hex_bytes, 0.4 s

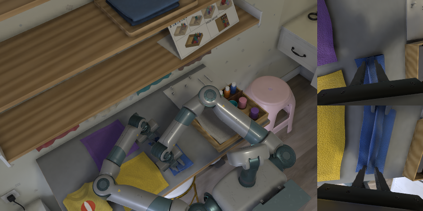R -25 1558 849, 31 93 20, 77 -37 53, 32. L -138 1559 1018, 31 93 21, 76 -37 53, 33. Base. Camera 1588, -7 78 63, 100 8 0

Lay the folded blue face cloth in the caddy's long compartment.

8038287ABA987FF7EA82580582A7B2A947F97FD826800800800
